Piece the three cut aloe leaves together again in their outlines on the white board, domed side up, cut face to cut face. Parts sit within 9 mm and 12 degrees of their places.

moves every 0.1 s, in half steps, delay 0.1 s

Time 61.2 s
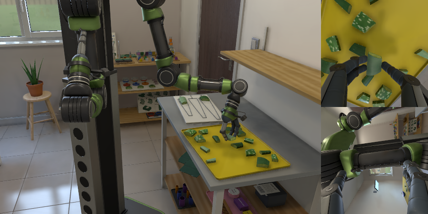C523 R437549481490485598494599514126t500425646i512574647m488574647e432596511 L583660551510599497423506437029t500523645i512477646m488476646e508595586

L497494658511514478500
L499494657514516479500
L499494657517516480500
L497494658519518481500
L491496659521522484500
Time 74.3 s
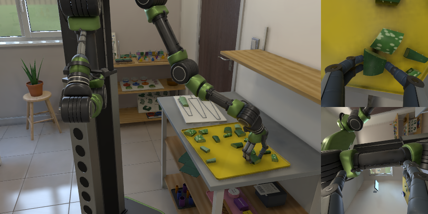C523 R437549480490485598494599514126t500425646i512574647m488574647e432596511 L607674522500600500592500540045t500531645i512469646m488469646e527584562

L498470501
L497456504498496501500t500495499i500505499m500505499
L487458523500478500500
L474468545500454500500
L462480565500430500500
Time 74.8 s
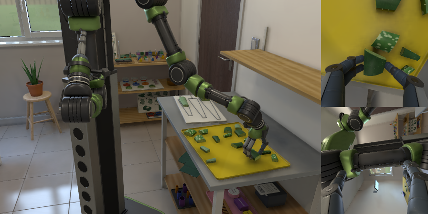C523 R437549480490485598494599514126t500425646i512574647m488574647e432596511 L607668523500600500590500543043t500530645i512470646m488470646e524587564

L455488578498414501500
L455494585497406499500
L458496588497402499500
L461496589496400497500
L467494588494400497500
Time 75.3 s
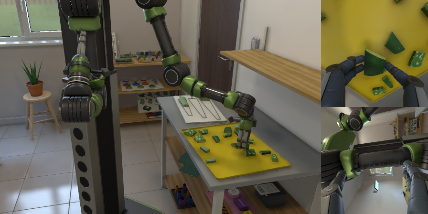C523 R437549480490485598494599514126t500425646i512574647m488574647e432596511 L598666539502600498548501588042t500530645i512471646m488470646e518591571

L474494588492402493500
L482492589489402492500
L487492591488404490500
L490492592485404490500
L493492594485404490500
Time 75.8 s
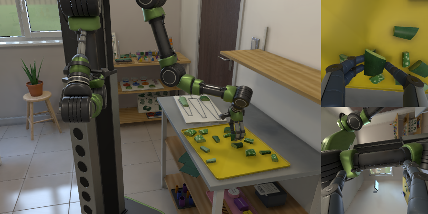C523 R437549480490485598494599514126t500425646i512574647m488574647e432596511 L593664559510599494474508596042t500530645i512471646m488471646e514593579

L494492596485404490500
L500492598485404488500
L504492597483404484500
L508492600484404483500
L501494601485404488500
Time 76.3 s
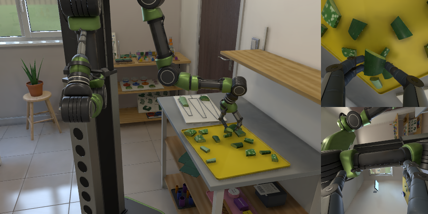C523 R437549481490485598494599514126t500425646i512574647m488574647e432596511 L593663580524597494418524552042t500530645i512471646m488471646e509595587

L494496605485404492500
L485498605484404495500
L479498606485404497500
L474498604485402501500
L467498604484402504500
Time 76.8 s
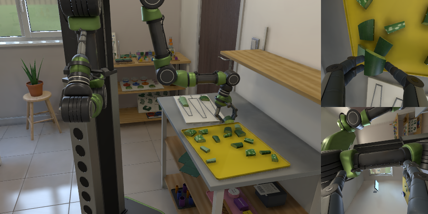C523 R437549481490485598494599514126t500425646i512574647m488574647e432596511 L592662603531595504407532481042t500530645i512471646m488471646e505596593

L461500602481404508500
L456502600481404510500
L455504599481404512500
L458504597482404509500
L463504597483404507500
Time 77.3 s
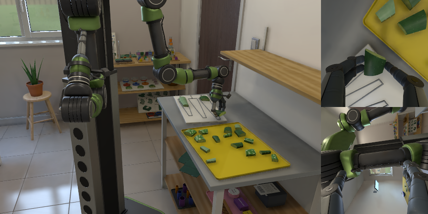C523 R437549481490486598494599514126t500425646i512574647m488574647e432596511 L583663625520598510445520419042t500530645i512471646m488471646e504596598

L466504597483404507500
L467504596483404507500
L471504595484404508500
L475504595486404507500
L482504593488402507500
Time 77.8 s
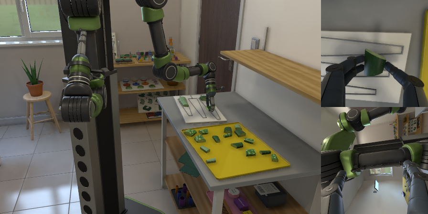C523 R437549481490486598494599514126t500425646i512574647m488574647e432596511 L576664647507600506514505401042t500530645i512471646m488471646e505595605

L489502594489402506500
L493500594493402504500
L500498598495402503500
L504500597498402501500
L511500598500404500500
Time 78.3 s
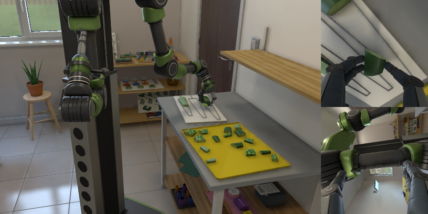C523 R437549481490486598494599514126t500425646i512574647m488574647e432596511 L573665668500600500578500438042t500530645i512471646m488471646e506593613

L512502591500410500500
L513502584502420499500
L510504570502434499500
L509502556502446499500
L504502538502462499500
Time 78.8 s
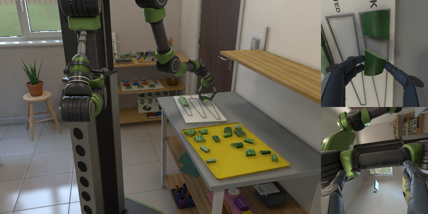C523 R437549481490486598494599514126t500425646i512574647m488574647e432596511 L576666688500600499600500499042t500530645i512471646m488471646e509590620

L502500526503474501500
L499500512
hold
hold
hold
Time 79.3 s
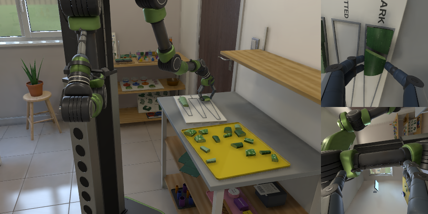C523 R437549481490486598494599514126t500425646i512574647m488574647e432596511 L577667694500600500598500518042t500530645i512471646m488471646e511589623

hold
hold
hold
L498496496
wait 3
L499506503499498498500
L500514504
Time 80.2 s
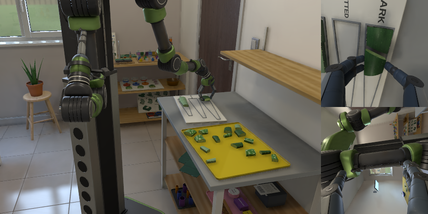C523 R437549481490486598494599514126t500425646i512574647m488574647e432596511 L577666693500600500598500518042t500530645i512471646m488471646e511589622

L500520504
L498522505t500495499i500503500m500504500
L497518504
L498514501t500496499m500503500
L498506501t500499500i500501500m500501500
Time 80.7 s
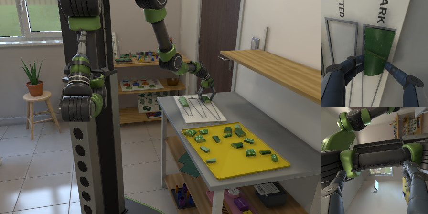C523 R437549481490486598494599514126t500425646i512574647m488574647e432596511 L577671694500600499598500519042t500530645i512471647m488471647e512588625

Lt500501500i500499499m500499499
L497502499t500503500i500498499m500498499
L497498499t500504500i500496500m500496500
L497482499t500504500i500495500m500495500
L499464494500504500500t500507500i500491501m500491501
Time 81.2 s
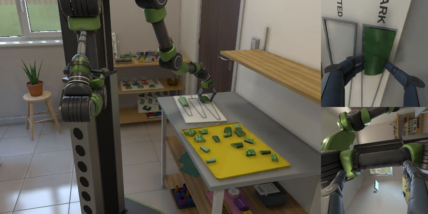C523 R437549481490486598494599514126t500425646i512574647m488574647e432596511 L578672694500600500598500519046t500533645i512469646m488469646e513588625

L506456472500522500500i500494500m500494500
L514460441500544500500t500500501i500500501m500500501
L523474411500568500500t500498500m500503500
L529486392500586500500i500503500m500503500
L532494381499594498500
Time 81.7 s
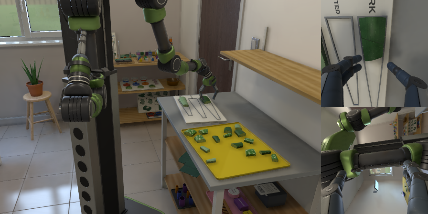C523 R437549481490486598494599514126t500425646i512574647m488574647e432596511 L580665686500600500600500496056t500537646i512464647m488464647e511590620

L532498377499598498500
L531500375497598499500
L533500374497600499500
L533500374497600499500
L533500374500600500500
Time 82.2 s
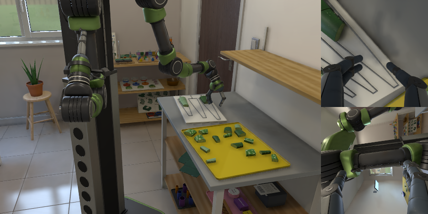C523 R437549481490486598494599514126t500425646i512574647m488574647e432596511 L587664659500600500571500430053t500536645i512466646m488465647e513591614

L532500377500598500500
L532498377498598501500
L532498377497598499500
L533500374497598499500
L536498375499598498500
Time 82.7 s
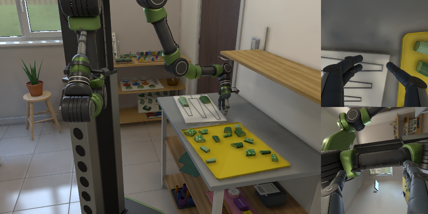C523 R437549481490486598494599514126t500425646i512574647m488574647e432596511 L595665632500600500503500400053t500536645i512466646m488465647e521590609

L536498375499598498500
L536498377501598497500
L537500378501596497500
L537500386503590496500
L533500396501580497500
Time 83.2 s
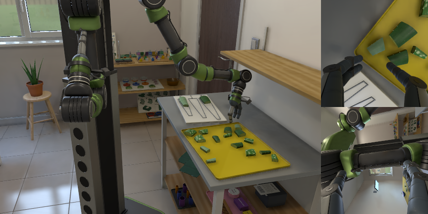C523 R437549481490486598494599514126t500425646i512574647m488574647e432596511 L603665605502600500434501425053t500536645i512466646m488465647e533586600

L517502416500566500500
L504504435498552505500
L496504454498536505500
L500500470499524503500
L499500485
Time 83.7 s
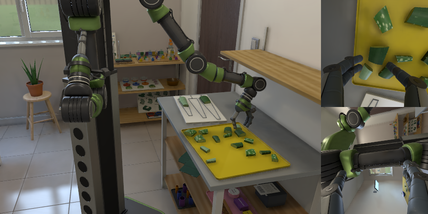C523 R437549481490486598494599514126t500425646i512574647m488574647e432596511 L608666587501600500406501465053t500536645i512466646m488465647e543580592

L499498494500506500500
hold
L498498501
hold
L498502501
L496518500
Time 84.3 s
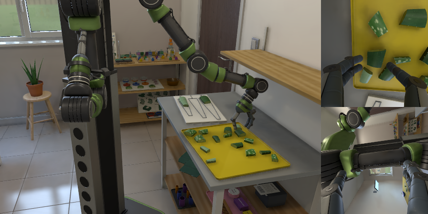C523 R437549481490486598494599514126t500425646i512574647m488574647e432596511 L608666585500600499404500471053t500536645i512466646m488465647e544579590

L494536501500498500500t500496500i500504500m500504500
L494542501t500495500i500505500m500505500
L496534500i500505500m500505500
L497522499t500495500i500505500m500505500
L497512499t500495500i500505500m500505500
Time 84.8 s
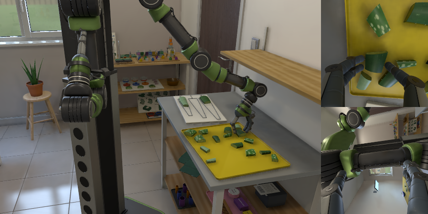C523 R437549481490486598494599514126t500425646i512574647m488574647e432596511 L607673585500600499405500470045t500532645i512470647m488469647e548576590

Lt500501500i500499500m500501500
Lt500497499i500502499m500502499
Lt500495499i500504499m500504499
L498498501
L498482501t500495499
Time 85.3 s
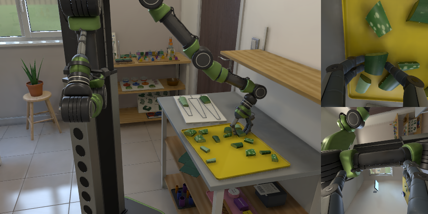C523 R437549481490486598494599514126t500425646i512574647m488574647e432596511 L607675585500600500405500470042t500530645i512471646m488471646e549575590

L497464504502496499500i500504499
L495454521502480495500t500495499
L491454543500458491500
L473466569498434492500
L455478590498416496500
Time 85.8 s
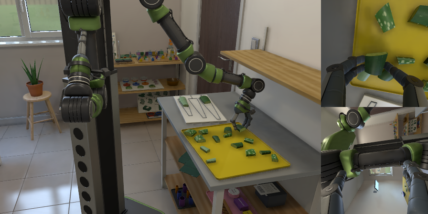C523 R437549481490485598494599514126t500425646i512574647m488574647e432596511 L607667589504600500411503455040t500529645i512472646m488472646e541582592

L440490600497406504500
L435496604498402505500i500504500m500504500
L435498604496402505500
L438498605497402504500
L445498606499402503500
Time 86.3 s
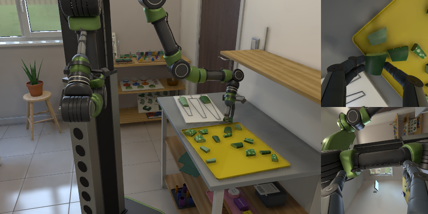C523 R437549481490486598494599514126t500425646i512574647m488574647e432596511 L594665611501600500462501407038t500528645i512473646m488473647e522591601

L452498607499402503500
L458496608500402500500
L462496608500402500500
L467496608500402500500
L472496610501402502500
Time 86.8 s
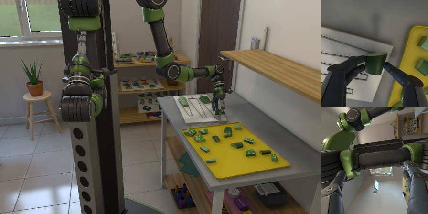C523 R437549481490486598494599514126t500425646i512574647m488574647e432596511 L585665635500600499536499407038t500528645i512473646m488473647e509594604

L478498611503400501500t500495499i500504499m500504499
L480498612503400501500
L483498613502402499500
L487498611502404499500
L489500603502410499500
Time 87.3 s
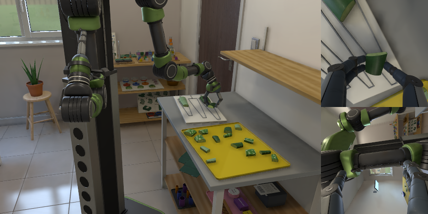C523 R437549481490486598494599514126t500425646i512574647m488574647e432596511 L580665660500600499591500458037t500528645i512473646m488473647e505595607

L491502593503420501500
L494502578503434501500
L497502563503446501500
L497502545502462499500
L497500529502474499500
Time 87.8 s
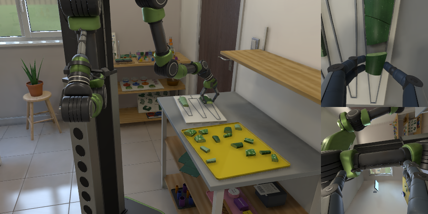C523 R437549481490486598494599514126t500425646i512574647m488574647e432596511 L579666678500600499599500511037t500528645i512474646m488473646e506593612

L497500515
hold
hold
hold
L501498497
L503500496500498500500
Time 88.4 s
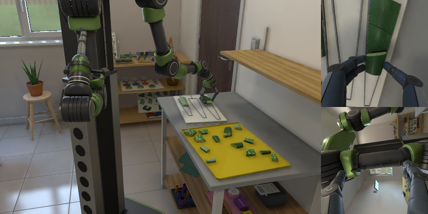C523 R437549481490486598494599514126t500425646i512574647m488574647e432596511 L579666681500600500598500519037t500528645i512474646m488473646e507593613

L503508496
L500518500
L497524504
L497524506
L497520504
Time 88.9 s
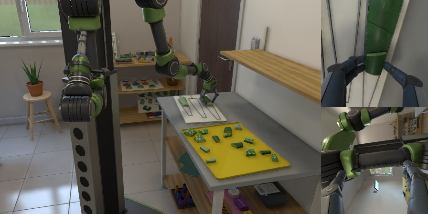C523 R437549481490486598494599514126t500425646i512574647m488574647e432596511 L579669682500600500598500520037t500528645i512474646m488473646e508593614

L499512503t500497500
L498506501t500499500i500501500m500501500
Lt500501500i500499500m500499500
L497502499t500502500i500497500m500497500
L497500499t500503500i500496500m500496500
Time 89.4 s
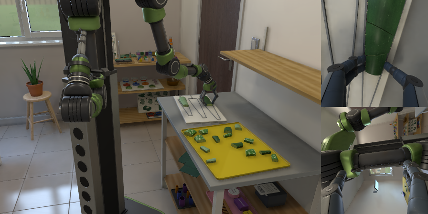C523 R437549481490486598494599514126t500425646i512574647m488574647e432596511 L579672682500600500598500520038t500529645i512473646m488473646e509592615

L497484499t500504499i500495500m500494500
L499466494500502500500t500507500i500491500m500491500
L502450474500504500500t500505500i500493500
L507446444500508500500t500499501i500500501m500500501
L511458406500514500500
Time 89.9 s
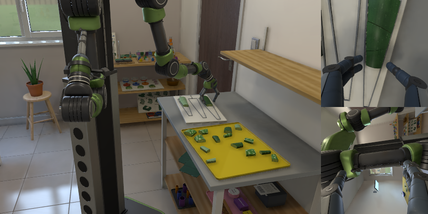C523 R437549481490486598494599514126t500425646i512574647m488574647e432596511 L580666680500600500598500519054t500536645i512465646m488465646e508593613

L516474376500520500500
L518488359500522500500m500502500
L520496354500524500500
L521498351500524500500
L521500351500524500500
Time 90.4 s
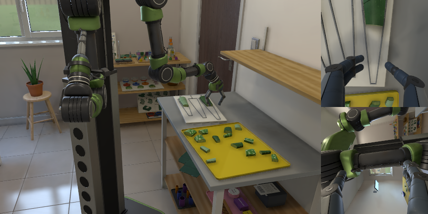C523 R437549481489486598494599514126t500425646i512574647m488574647e432596511 L584662652500600501600500503047t500532646i512468647m488468647e499597600

L519500352497522499500
L519500352497522499500
L520500354497522499500
L521502355499522498500
L517508366497522499500
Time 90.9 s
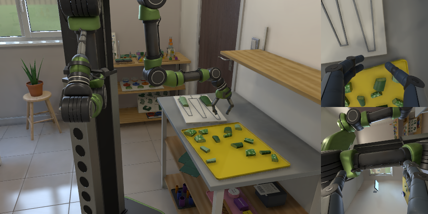C523 R437549481489486598494599514126t500425646i512574647m488574647e432596511 L589662619500600501599500486047t500532646i512468647m488468647e491598592

L515516383498520501500
L511520406498516501500
L510522425499512498500
L507518449499508498500
L505512466
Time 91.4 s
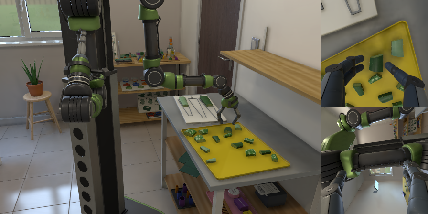C523 R437549481490485598494599514126t500425646i512574647m488574647e432596511 L592666596500600501596500473047t500532646i512468647m488468647e490598591

L502506483
hold
hold
hold
hold
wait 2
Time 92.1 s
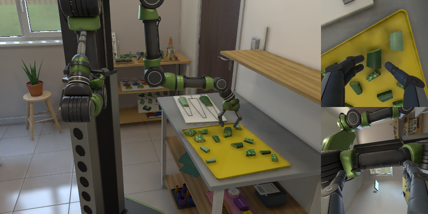C523 R437549481490485598494599514126t500425646i512574647m488574647e432596511 L593667593500600500596500472047t500532646i512468647m488468647e491598591

L497498504
hold
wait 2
L498516501
L496532500t500496500i500505500m500505500
L496538500t500495500i500506500
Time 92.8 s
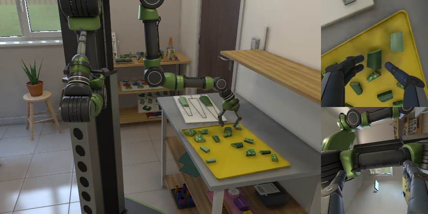C523 R437549481490485598494599514126t500425646i512574647m488574647e432596511 L593668593500600500596500472047t500532646i512468647m488468647e491598591

L497532499t500495500i500506500m500506500
L497522499t500495500i500506500m500506500
L497514499t500495500i500506500m500506500
Lt500498499i500502499m500502499
Lt500495498i500504498m500504498
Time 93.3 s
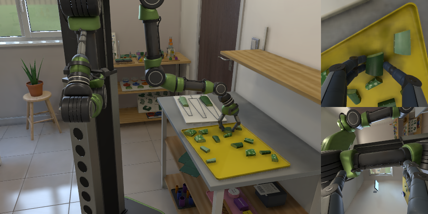C523 R437549481490486598494599514126t500425646i512574647m488574647e432596511 L592674593500600500596500472036t500527646i512475647m488474647e492598591

L498504501t500494498
L498500501i500504499m500504499
L498484501
L496468505498502501500
L483456518498520501500
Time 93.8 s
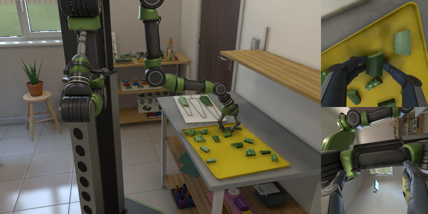C523 R437549481490485598494599514126t500425646i512574647m488574647e432596511 L592674593500600500596500472033t500526645i512476646m488475646e492598591

L468456537500542500500
L453466557500566500500
L444478570499584498500
L441488577499594498500
L441492581499598498500
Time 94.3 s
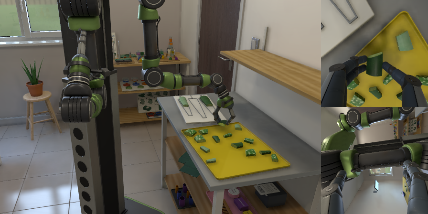C523 R437549481490485598494599514126t500425646i512574647m488574647e432596511 L585666602499600500581501442032t500525645i512476646m488476646e489598591

L447494584502598499500
L456496591504598498500
L471492604510596493500
L486490614515594490500
L498488621523594488500
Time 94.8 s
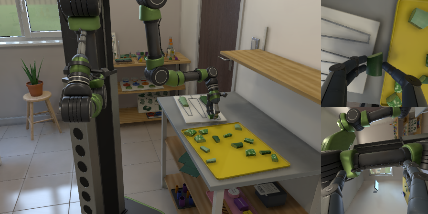C523 R437549481490485598494599514126t500425646i512574647m488574647e432596511 L575665621504600502520501402032t500525645i512476646m488476646e495597595

L508486622528594489500
L514486621533592489500
L519488617535590493500
L511492607533592498500
L500496595528594506500
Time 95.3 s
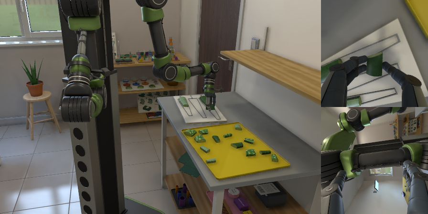C523 R437549481490486598494599514126t500425646i512574647m488574647e432596511 L577663647519597514453521414032t500525645i512476646m488476646e506595604

L489498583519594515500
L486502568512590523500
L497506554501580531500
L510512540492568536500
L519512528486550534500
